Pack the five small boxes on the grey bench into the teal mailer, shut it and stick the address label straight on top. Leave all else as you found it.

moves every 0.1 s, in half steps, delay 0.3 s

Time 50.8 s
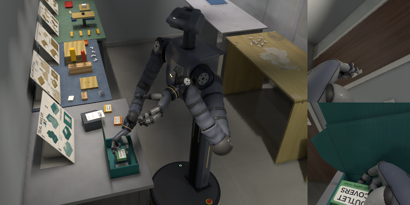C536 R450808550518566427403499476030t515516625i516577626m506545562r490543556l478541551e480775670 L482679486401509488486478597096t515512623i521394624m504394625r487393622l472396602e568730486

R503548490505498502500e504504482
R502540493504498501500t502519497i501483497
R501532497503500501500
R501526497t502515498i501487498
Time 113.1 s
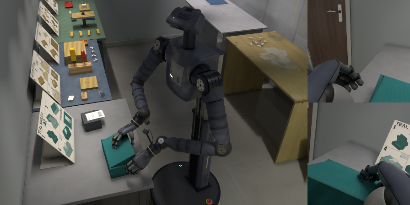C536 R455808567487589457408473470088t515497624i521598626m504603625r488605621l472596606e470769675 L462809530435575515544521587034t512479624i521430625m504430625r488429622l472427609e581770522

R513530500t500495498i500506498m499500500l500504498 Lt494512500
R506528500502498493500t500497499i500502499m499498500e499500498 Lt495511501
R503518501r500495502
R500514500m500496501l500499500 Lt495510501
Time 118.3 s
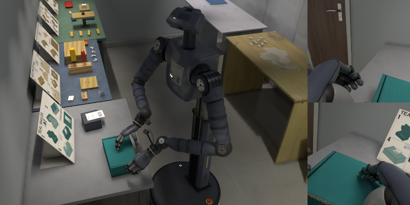C536 R459811568495591459407481469096t515488623i521605624m504605625r487599623l472602603e470770676 L463808530436575515545520587035t514480625i521430625m504430625r488429622l472427609e582768520

R470498597464498500500i500485501m500488500r501493498 L504404467498520507500t501501500e515430425
R467500602465494503500t500510500i500489500m500488500r500491499l500484501 L500404464498522507500e513420428
R468494604471492508500t500512500i500489500m500488500r500488500l500489500 L500406464498522505500e513412432
R472484605479488512500t500513500i500488500m500488500r500488500l500495500 L503406465498522505500e513406439
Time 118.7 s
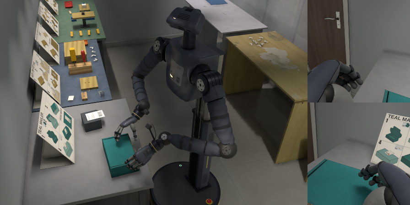C536 R455804582495582442407476473079t515500625i521593626m504597625r487593622l472582609e472761700 L465790524435573520552523582039t514481624i521427625m504426625r488426622l472424609e585756505

R474476604489486517500t500511500i500489500m500488500r500488500l500495500 L503406465498524507500e515402446
R474474598500492523500t500510500i500488500m500488500r500488500 L498410469497526510500e512404456
R471480588510502528500t500510500i500488500m500488500r500488500 L489420474497530510500
R469488576514510529500t500510500i500494500m500488500r500495500 L480446486497532510500
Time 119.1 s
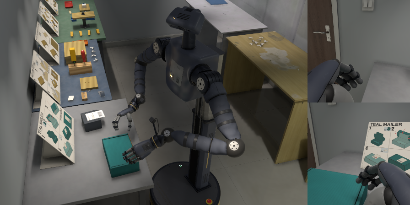C536 R448800607495569427412462471048t515516625i521577626m504581625r487578622l472569609e478745722 L465767516437571531565527571040t515481625i521426625m504426625r488425622l472424609e588736492

R470496565516516528500t500504500i500495500m500494500r500495500 L474474498497534510500
R473500556518520528500t500504500m500495500 L467508514497534510500
R475502551518520528500t500504499i500496499m500499499 L460534526496532512500
R474506549517522526500t500503500i500499500m500498500 L457558540497530510500
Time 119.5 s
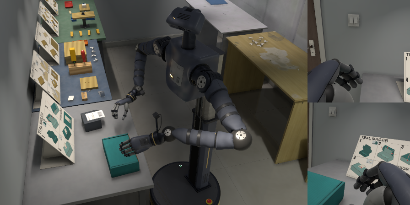C536 R441797625476572435420447471025t515527625i521567626m504566626r487567622l472567609e479733730 L462754514441567544578534552040t515481625i521426625m504426625r488425622l472424609e586722486

R475508544517522526500 L456574545496528508500
R476508542517522526500 L457580547496524508500
R476508542517524526500e506518494 L461582545498522507500
R478510539517524526500 L461582547498522507500
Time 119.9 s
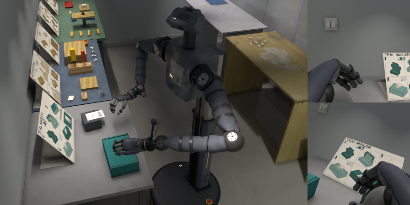C536 R435798636452573451428436475020t515530625i521564626m504564625r487565622l472567609e481733731 L453765522448565555585542532040t515481625i521426625m504426625r488425622l472424609e573726484

R477510538519524523500 L461582545498520505500
R477512538519524523500 L462580545498520505500
R475512538517524524500 L466572541498518505500
R478510533514522523500 L473556532498514505500
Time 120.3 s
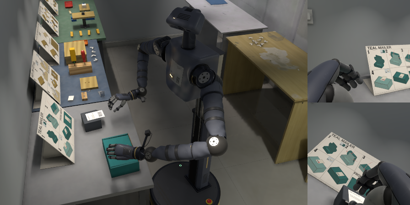C536 R429800645434568468436427478019t515530625i521564626m504564626r487565622l472567609e483738729 L445781531453563562587546518040t515481625i521426625m504426625r488425622l472424609e557734488

R482508527513518519500 L482538521499510503500
R491504516508510510500 L492518509
L499504503
hold
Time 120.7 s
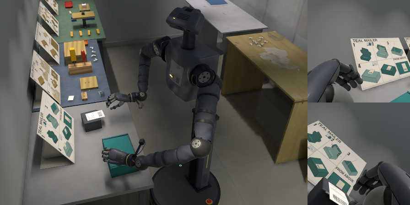C536 R423802654418557490446419478019t515530625i521564626m504564626r487565622l472567609e486744727 L438796540460562567587550506040t515481625i521426625m504426625r488425622l472424609e544740493

hold
hold
hold
R488512496
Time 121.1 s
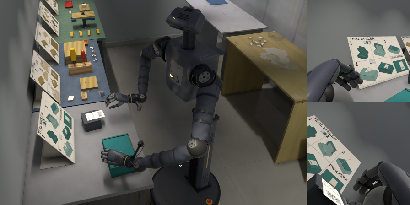C536 R423802655418556492447418478019t515530625i521564626m504564626r487565622l472567609e486745726 L438797540460562567587550506040t515481625i521426625m504426625r488425622l472424609e544741494

R478524491
R470532485501502502500
R465536484
R470534487
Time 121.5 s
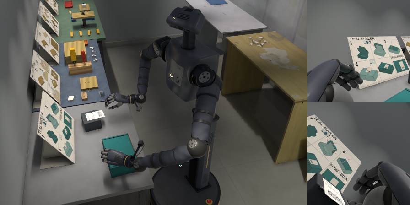C536 R420804654418556492447418478019t515530625i521564626m504564626r487565622l472567609e486747725 L438796540460562567587549506040t515481625i521426625m504426625r488425622l472424609e544741493

R478528491
R482520491
R483510493
R488504496
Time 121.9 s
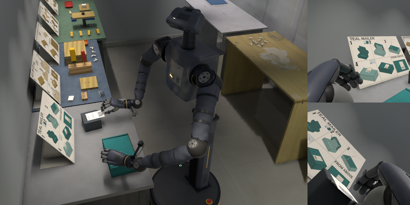C536 R414812651417555493447418478019t515530625i521564626m504564626r487565622l472567609e486754719 L438797540460562567587549506040t515481625i521426625m504426625r488425622l472424609e544741493

hold
hold
Rt500505500i500495500m500495500r500495500l500496500
Ri500494500l500495500
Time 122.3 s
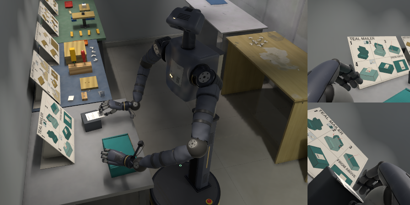C536 R411813650417555493447418478019t515530625i521564626m504564626r487565622l472567609e485755717 L438797540460562567587549506040t515481625i521426625m504426625r488425622l472424609e544741493

Rt499506500i500493500m500494500r500494500l500495500
Rt499505500i500493500m500494500r500494500l500495500
Rt500505500i500493500m500494500r500494500l500495500
Rt500505499i500499499m500494499r500494500l500495500
Rt500503500i500498499m500497500r500494500l500494500
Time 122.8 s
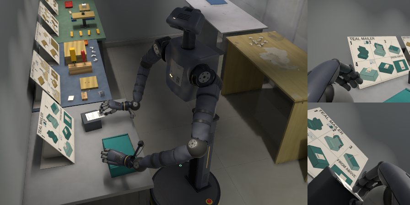C536 R411813650417555493447418478008t515535625i521558626m504558626r487559622l472562609e485755717 L438797540460562567587549506040t515481625i521426625m504426625r488425622l472424609e544741493

Rt501508497i500492497m500498498r500494500l500492500
Rt501514495i500488497m500496498
Rt502518493i499487496m500495497
R500502500r501497498
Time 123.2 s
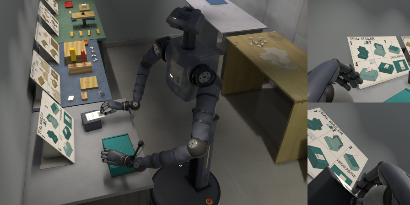C536 R411813650417555493447418478003t515537625i521557626m504554626r487551622l472555609e485755717 L438796540460562567587549506040t515481625i521426625m504426625r488425622l472424609e544741493

R500502500i498487495m501495497
R503494501t502514495i499487495r501496498
R505484502r500497499
R507472502
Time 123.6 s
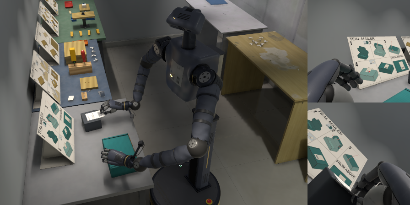C536 R411812650417555493448417479000t515541624i521555626m504554625r488549622l472549609e485755717 L438796540460562567587550506040t515481625i521426625m504426625r488425622l472424609e544741494

R510460503
R510448505t501514494m500497499r501497499 L503498501
R510440505
R512430504e484452529
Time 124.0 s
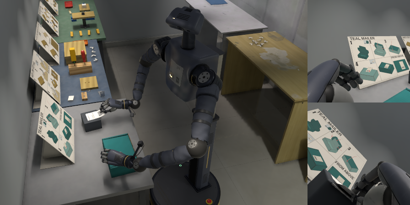C536 R412807650417555493447418478000t515542624i521552626m505552624r487547621l472549609e485751720 L438797540460562567587549506040t515481625i521426625m504426625r488425622l472424609e544741493

R517422500
R524422479
R533430453500502500500 L502500499
R537444430
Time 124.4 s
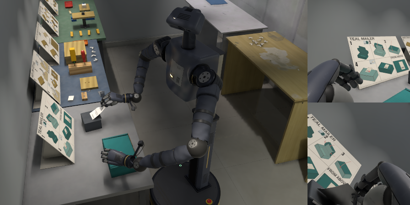C536 R415794651417556493447418478000t515542623i521552626m504553625r488545621l472549609e482741727 L438797540460562567587549506040t515481625i521426625m504426625r488425622l472424609e544740494

R539460415
R538480409498502501500
R537496405e516586425
R538506402501502502500e515582414
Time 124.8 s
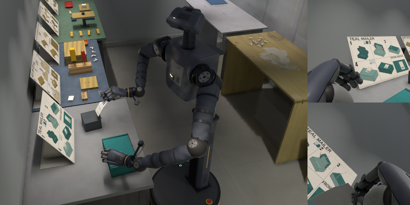C536 R422780640417556494446418479000t515542623i521552626m504553625r488545621l472549609e484748723 L438797540460562567587549506040t515481625i521426625m504426625r488425622l472424609e544741494

R538512402501502502500e519576409
R538514402500502500500e523566406
R537514405e524556403
R537514405500502500500e524548403
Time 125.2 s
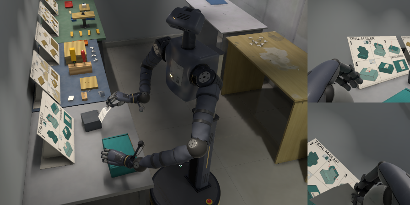C536 R430779619417555495447418480000t515542623i521552626m504553625r488545621l472549609e488766704 L438797540460562567587549506040t515481625i521426625m504426625r488425622l472424609e544741493

R537514405e523540401
R537512403e523530401
R537514405499502498500e525522400
R536514407e524514403
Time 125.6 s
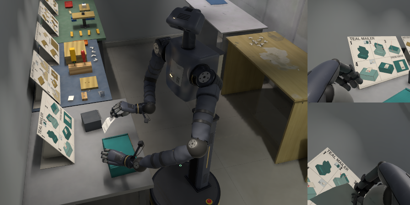C536 R439782597417555497446418481000t515542623i521552626m504553625r488545621l472549609e493777682 L438797540460562567587549506040t515481625i521426625m504426625r488425622l472424609e544741493

R535512412e522508410
R526508434500500500500
R517506456
R507504478t501513495m500495498
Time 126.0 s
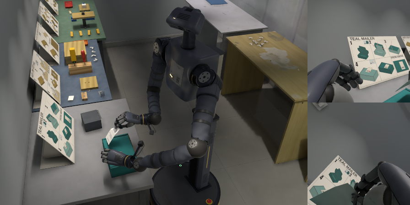C536 R446785576417555499446418482000t515542623i521552626m504553625r488545621l472549609e498781661 L438797540460562567587549506040t515481625i521426625m504426625r488425622l472424609e544741493

hold
R501500502
hold
hold
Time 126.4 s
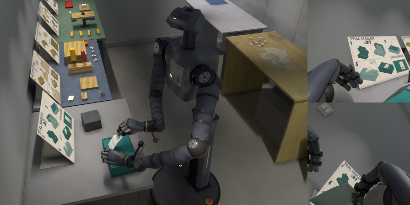C536 R449787568417555499446418482000t515542623i521552626m504553625r488545621l472549609e500781655 L438797540460562567587549506040t515481625i521426625m504426625r488425622l472424609e544741493

hold
R500518500507504502500
R499532498512506504500 L499500503
R499532498510504503500 L494506515
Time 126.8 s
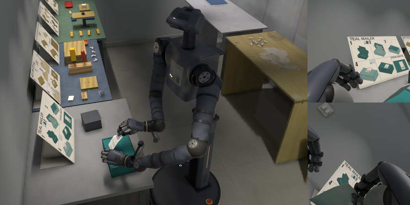C536 R450787568417555498446418482000t515542623i521552626m504553625r488545621l472549609e500781655 L438797540460562567587549506040t515481625i521426625m504426625r488425622l472424609e544741493

R502528499 L491512530
R508526504 L486516547498500501500
R515524507 L484518558
R517524507 L483520563
